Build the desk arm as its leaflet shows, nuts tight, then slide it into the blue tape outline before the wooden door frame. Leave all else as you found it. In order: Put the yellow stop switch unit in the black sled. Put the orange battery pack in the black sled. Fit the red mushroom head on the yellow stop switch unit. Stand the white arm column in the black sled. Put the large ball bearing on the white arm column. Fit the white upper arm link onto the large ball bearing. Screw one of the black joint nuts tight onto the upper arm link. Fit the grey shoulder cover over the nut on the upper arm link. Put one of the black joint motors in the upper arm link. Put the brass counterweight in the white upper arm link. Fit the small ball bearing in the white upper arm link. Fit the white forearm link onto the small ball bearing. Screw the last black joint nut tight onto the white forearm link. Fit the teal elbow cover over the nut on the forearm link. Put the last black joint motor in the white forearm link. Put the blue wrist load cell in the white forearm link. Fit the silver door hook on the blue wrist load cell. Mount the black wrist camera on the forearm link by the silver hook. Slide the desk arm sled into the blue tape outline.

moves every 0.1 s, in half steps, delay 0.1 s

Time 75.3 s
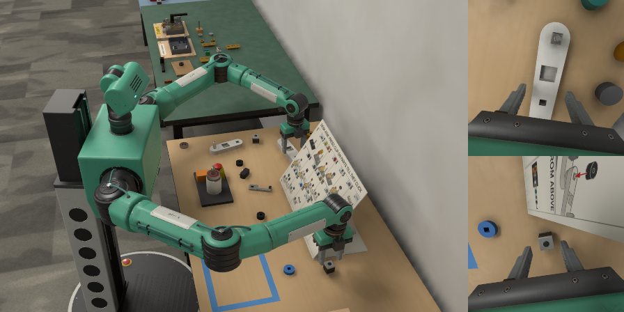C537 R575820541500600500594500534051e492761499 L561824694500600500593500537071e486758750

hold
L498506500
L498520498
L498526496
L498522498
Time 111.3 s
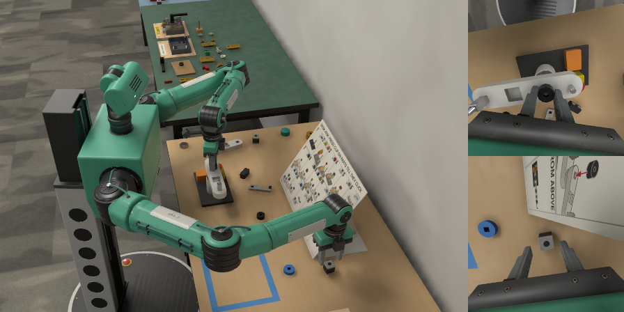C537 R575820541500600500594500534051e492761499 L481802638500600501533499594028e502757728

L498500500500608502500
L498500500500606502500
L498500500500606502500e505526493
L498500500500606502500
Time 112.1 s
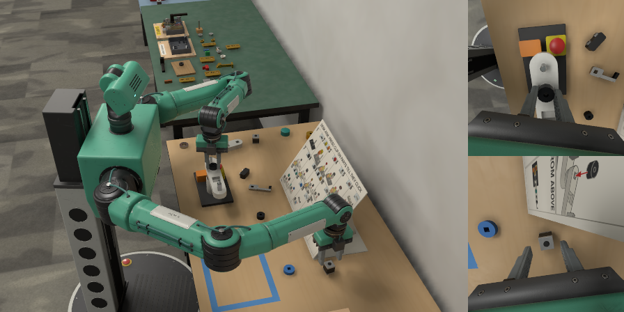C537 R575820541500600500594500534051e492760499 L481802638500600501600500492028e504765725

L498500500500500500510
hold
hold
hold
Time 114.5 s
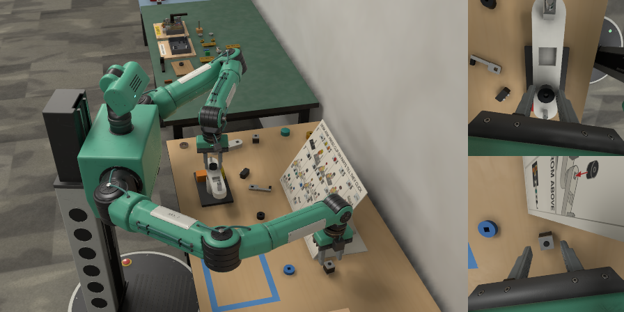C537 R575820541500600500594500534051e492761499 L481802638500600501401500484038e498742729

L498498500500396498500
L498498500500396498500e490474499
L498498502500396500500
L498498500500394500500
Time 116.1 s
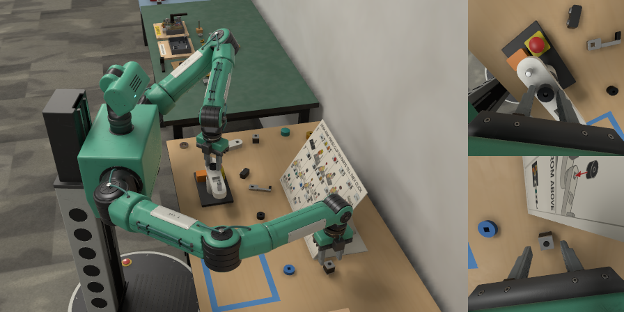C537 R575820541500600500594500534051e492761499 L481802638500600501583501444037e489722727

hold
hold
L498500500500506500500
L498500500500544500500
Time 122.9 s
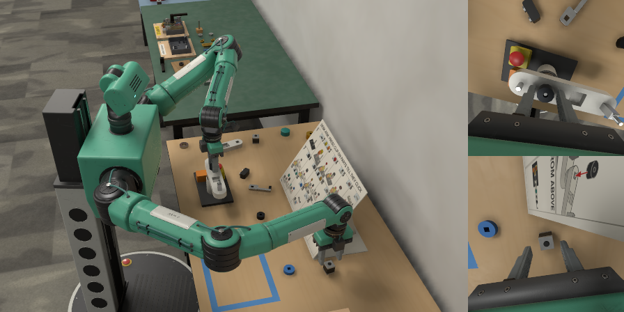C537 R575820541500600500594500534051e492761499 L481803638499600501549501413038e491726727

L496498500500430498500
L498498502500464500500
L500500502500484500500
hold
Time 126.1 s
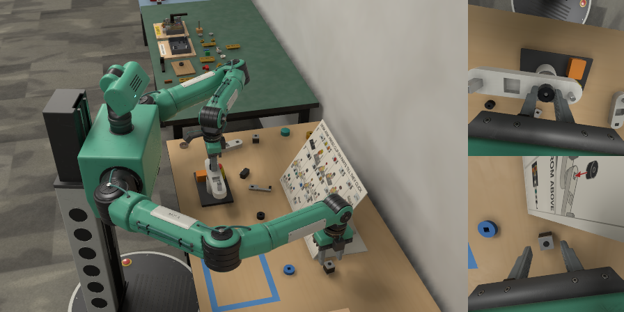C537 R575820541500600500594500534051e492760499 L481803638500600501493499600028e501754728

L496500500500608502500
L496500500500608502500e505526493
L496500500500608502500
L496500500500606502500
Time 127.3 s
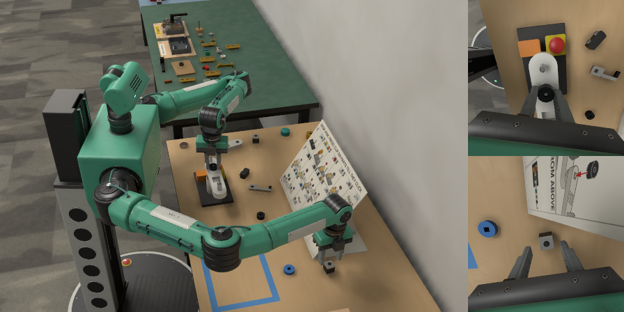C537 R575820541500600500594500534051e492761499 L481803638500600501600500492028e504765726

L498500500500500500500
hold
hold
hold
L498498502500492500500
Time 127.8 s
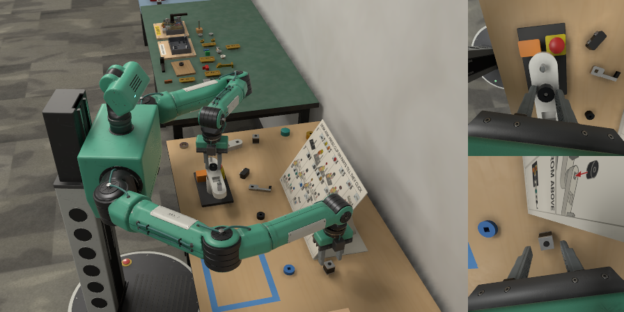C537 R575820541500600500594500534051e492761499 L481803638500600501600500493038e504765726

L498498502500456500500
L498498500500416500500
L498498500500398498500e495478507
L498498500500396498500
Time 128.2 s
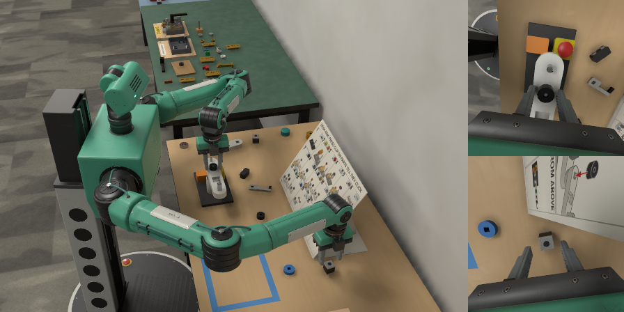C537 R575820541500600500594500534051e492761499 L481803638499600501593500536038e503762727

L496498500500394498500
L498498502500394498500e493474505
L498498502500394500500
L498498500500394500500
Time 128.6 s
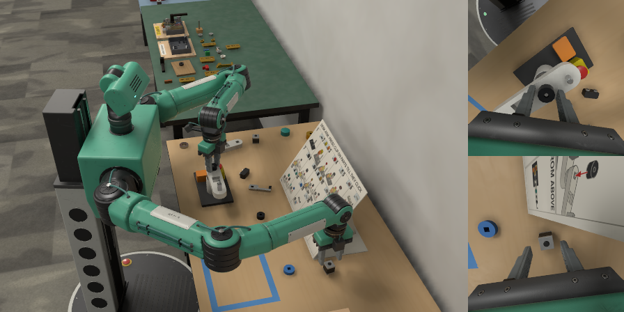C537 R575820541500600500594500534051e492761499 L481803638500600501538499592038e502757728

L498500500500396498500
L498498500502394498500e494472503
L498498500500396500500
L498498500500396498500
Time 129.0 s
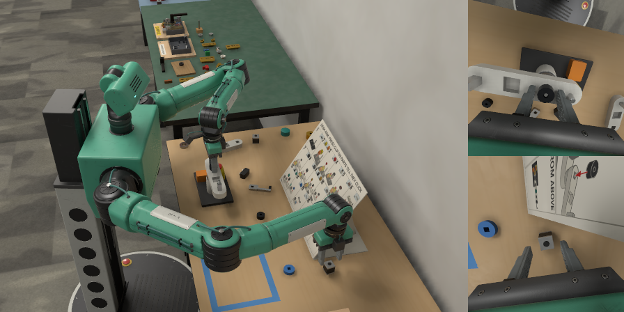C537 R575820541500600500594500534051e492761499 L481803638500600501459499591038e501751729

L498498500500396498500e492474503
L498498500500396500500
L498498500500396500500
L498498500500396498500
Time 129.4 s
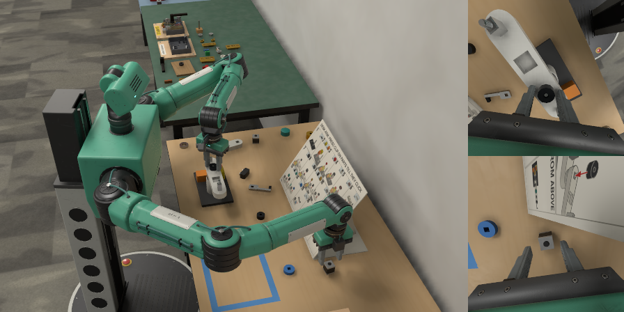C537 R575820541500600500594500534051e492761499 L481803638499600501406499533038e499746729

L498498500500396498500e490472501
L498500500500396500500
L498498500500394500500
L498498502500396500500e490474499
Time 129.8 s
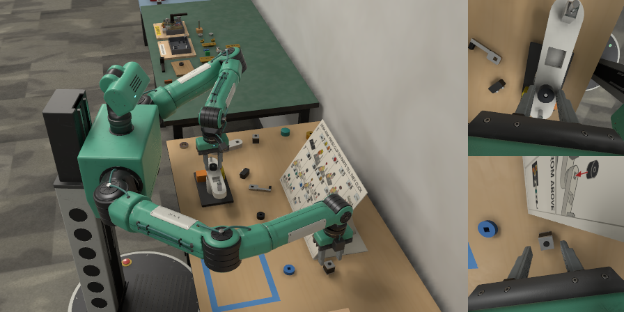C537 R575820541500600500594500534051e492761499 L481803638500600501411500455038e497740729

L498498502500396498500
L498498500500396498500
L498498500500394500500e488472497
L498498500500394500500
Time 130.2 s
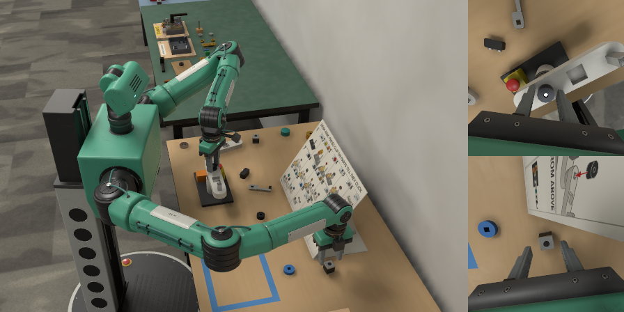C537 R575820541500600500594500534051e492760499 L481803638500600501461501408038e495735729

L496498500500394498500
L498498500500396498500
L498498500500396498500e487470495
L498498500500402500500
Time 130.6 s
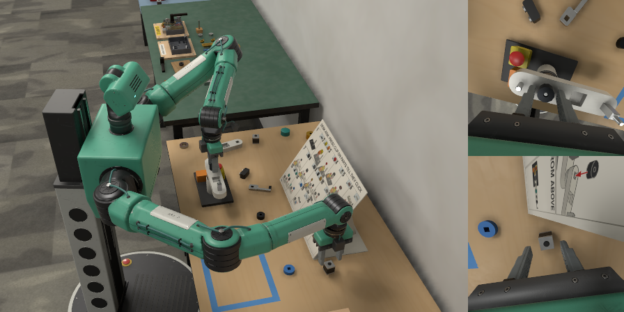C537 R575820541500600500594500534051e492761499 L481803638500600501550501413038e492726727

L498498500500432500500
L498500500500462500500
L498500502500484500500
hold
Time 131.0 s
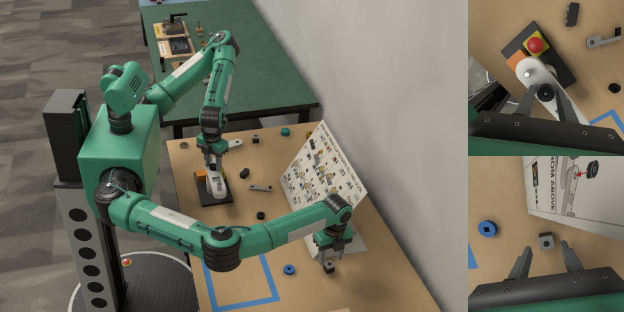C537 R575820541500600500594500534051e492761499 L481803638499600501583501444038e490724727

hold
L498498500500502498462
hold
L498498500500500500500
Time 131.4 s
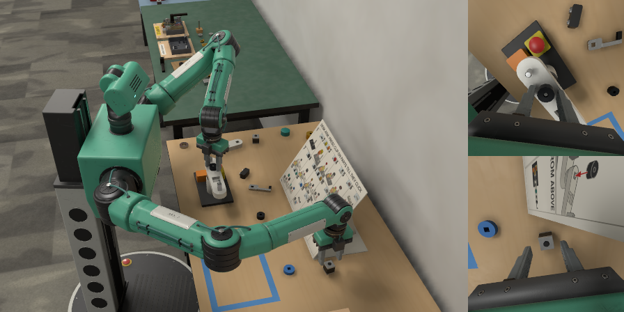C537 R575820541500600500594500534051e492761499 L481803638500600501583501444037e490723727

hold
L498498500500508500500
L498498500500544500500e504512504
L498498500500584500500
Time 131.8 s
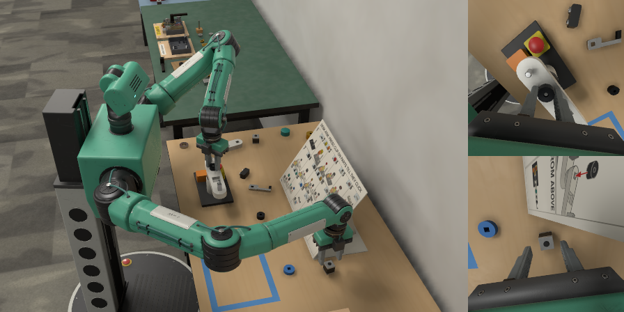C537 R575820541500600500594500534051e492761499 L481803638500600501578501438028e491724727

L498500500500602502500
L498500500500604502500e517532504
L498500500500604502500
L498500500500604502500
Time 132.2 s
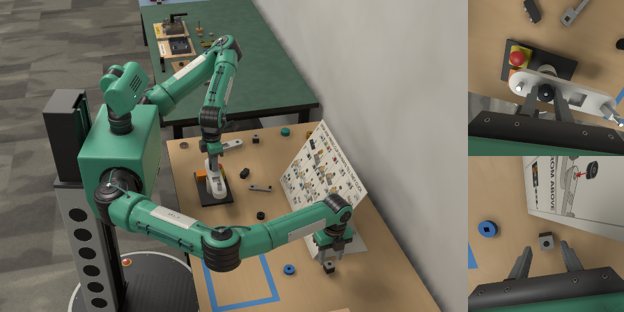C537 R575820541500600500594500534051e492761499 L481803638500600501523501403028e493730728

L498500500500606502500e512532503
L498500500500604502500
L498500500500606502500
L498500500500606502500
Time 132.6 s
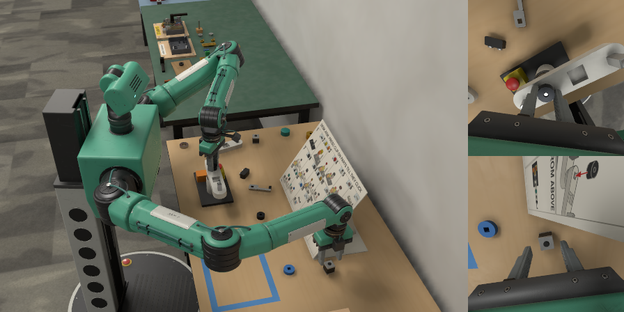C537 R575820541500600500594500534051e492761499 L481803638500600501437501422028e496738729

L498500498500604502500e512530499
L498500498500604502500
L498500498500604502500e510528501
L498500498498598502500
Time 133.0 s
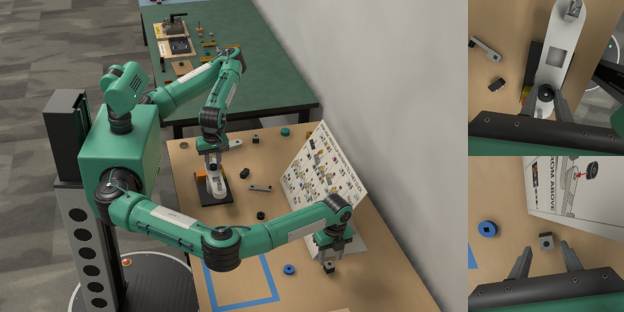C537 R575820541500600500594500534051e492761499 L481803638500600501400500491028e498744729

L498500498498560500500
L498500500500522500500
hold
hold
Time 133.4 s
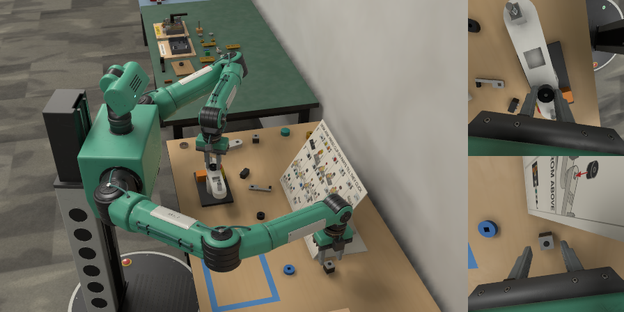C537 R575820541500600500594500534051e492761499 L481803638500600501404500527029e499746729

L498500500500502500511
hold
hold
hold
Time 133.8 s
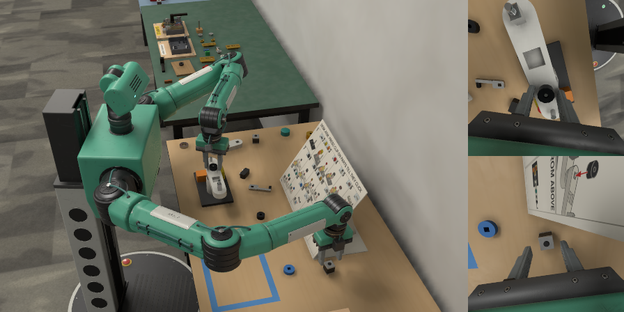C537 R575820541500600500594500534051e492761499 L481803638500600501404499527040e499746729

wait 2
L498498502
L498494502
L500480502
L509464507
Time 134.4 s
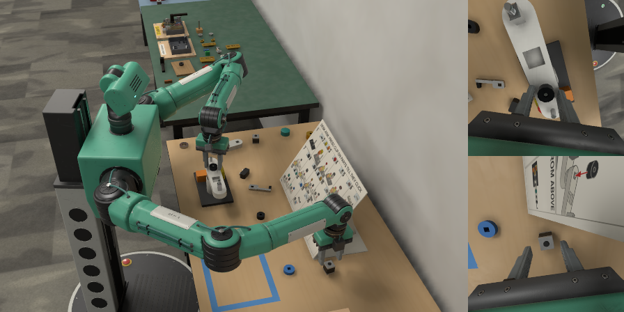C537 R575820541500600500594500534051e492761499 L481801638500600501404499528040e499745729

L529458521
L550460535
L570474546e469512550
L583490555500502500510e468520552
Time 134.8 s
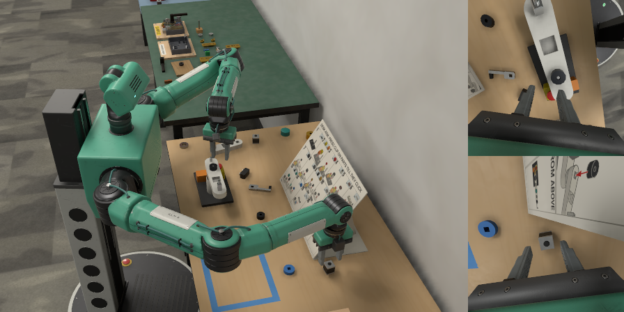C537 R575820541500600500594500534051e492761499 L492793645499600501404499528040e493745738

L585502557e471524546
L585508557500500498508
L585514555
L583518555502500498509
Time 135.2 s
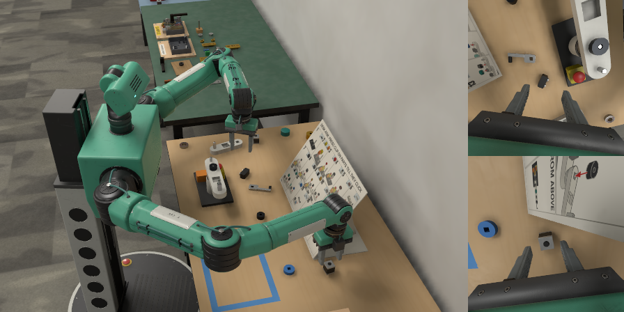C537 R575820541500600500594500534051e492761499 L511795657499600500404499529058e487751747

L585522555
L583522555500502500503e491518513
L583524555e495516509
L585526555e500520504
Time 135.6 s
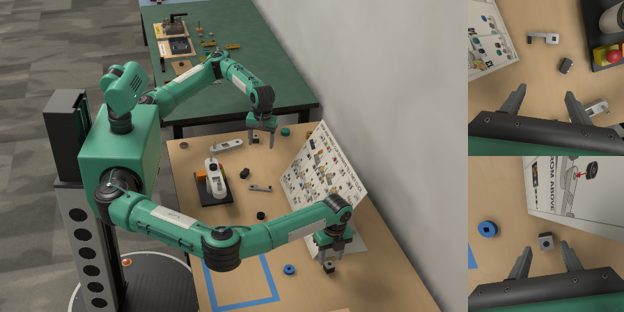C537 R575820541500600500594500534051e492760499 L531800670499600500404499530070e485756750

L582528553e506518497
L584530553e509514493
L582528551
L582528551
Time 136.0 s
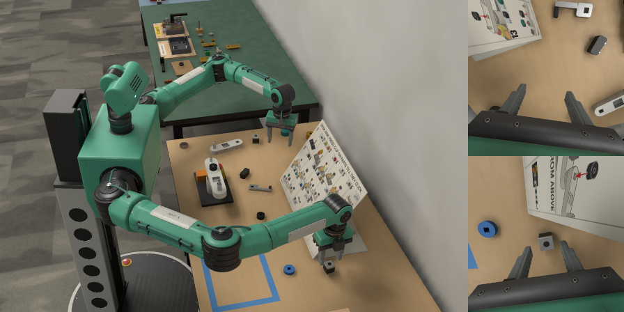C537 R575820541500600500594500534051e492761499 L550806682499600500405499530070e486759750

L582532551500502496500
L582532551
L582532551
L582532549502500498500e530508464
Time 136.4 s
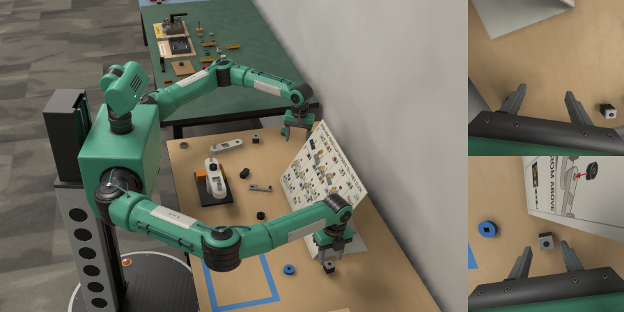C537 R575820541500600500594500534051e492760499 L566813692499600500405499531070e489762747

L580532549
L578528548
L565526539
L550522529
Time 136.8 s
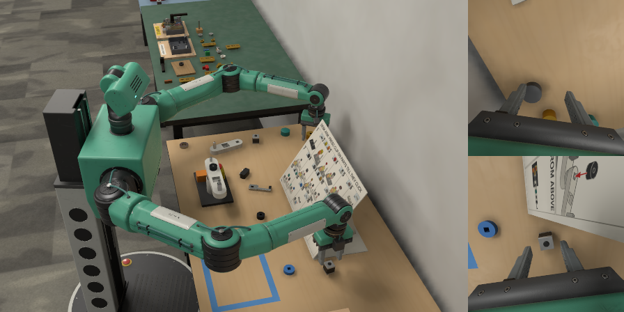C537 R575820541500600500594500534051e491761499 L585821704499600500405499530070e497766737

L533514520502502498500
L521508512
L511502505
hold
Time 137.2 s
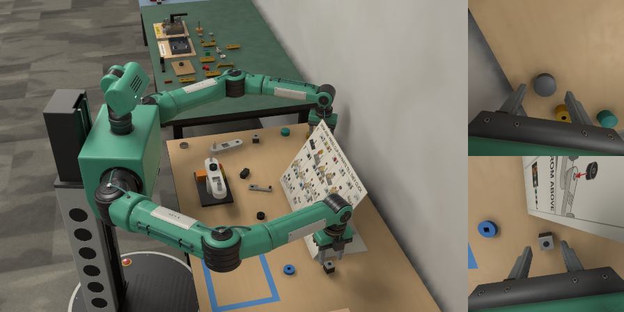C537 R575820541500600500594500534051e491761499 L591823707500600500405500531070e500767733

hold
hold
L498518498
L498534496
L498532498
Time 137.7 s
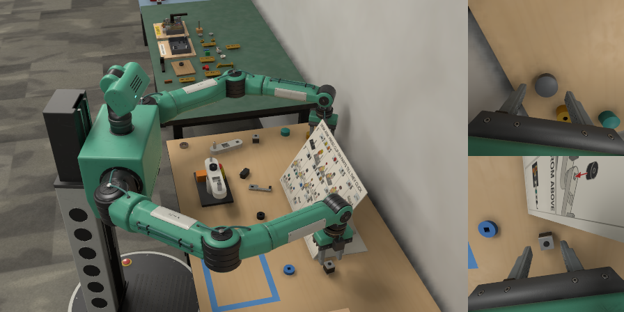C537 R575820541500600500594500534051e491761499 L591826707500600500405500531070e500769733

L498520498
L496512498
L496506500
L498502500
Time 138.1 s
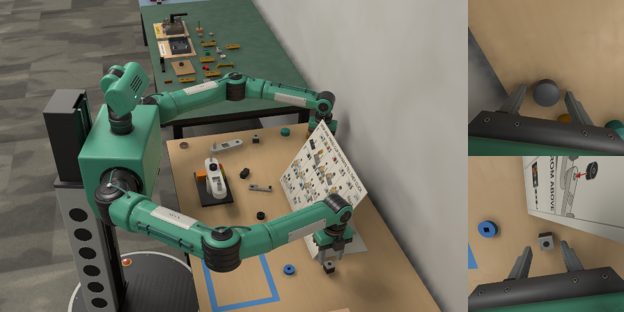C537 R575820541500600500594500534051e491761499 L591831707500600500405500531070e500771733

hold
hold
L498496500500500500460
L498496500500500500460
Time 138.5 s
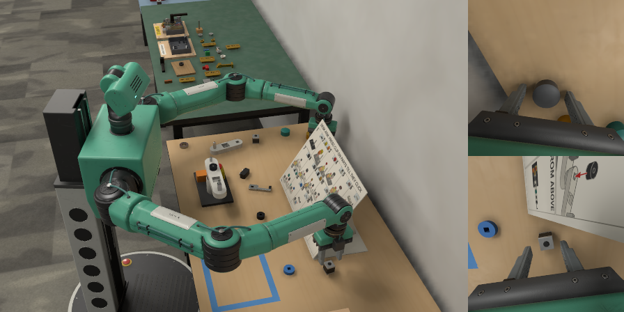C537 R575820541500600500594500534051e491761499 L591831707500600500405500531070e500771733

L498498500500500500460
L498498498500500498460
L496498498500500498490
L496498500500500500490
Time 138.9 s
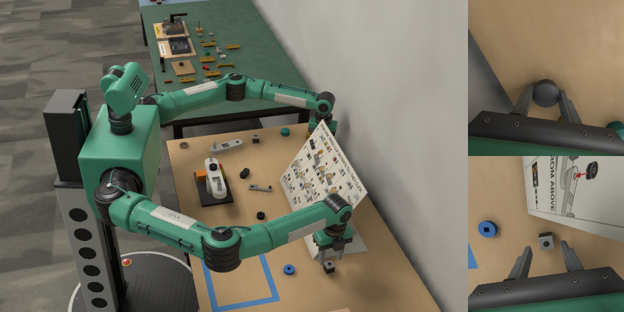C537 R575820541500600500594500534051e491761499 L591831707501600500405500531045e500771733

L498498500500500500490
hold
hold
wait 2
L494480497e504488496
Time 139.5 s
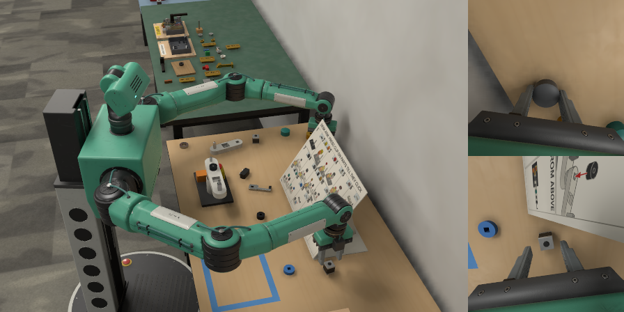C537 R575820541500600500594500534051e491761499 L591831707500600500405500531045e500771733

Re505500506 L485462492e498478502
L467448480
L448446468
L435442459
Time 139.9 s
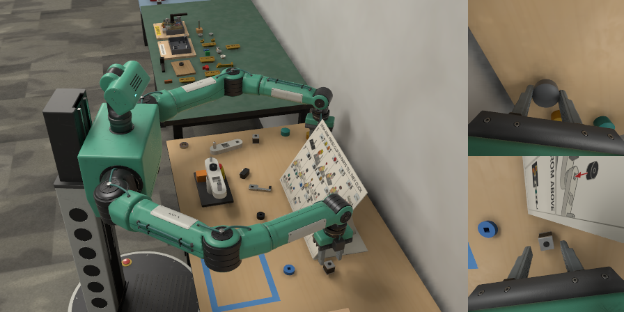C537 R575820541500600500594500534051e491760498 L586823704501600501405501531045e498767736

L424446454498500502500
L420450449e477480527
L418454447e478478523
L416458447e482482518
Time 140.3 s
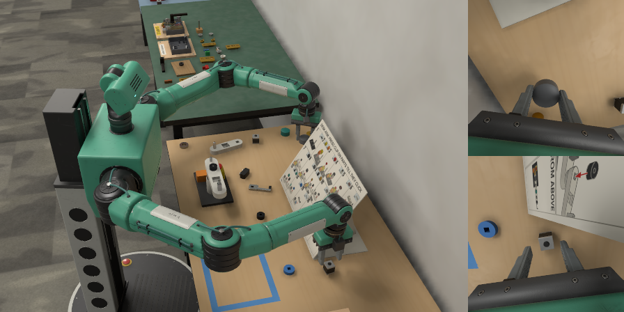C537 R575820541500600500594500534051e491761498 L567811692501600500405501531045e490761746

L413460445e484486516
L413464443e487486512
L413466443
L413470445500500502500
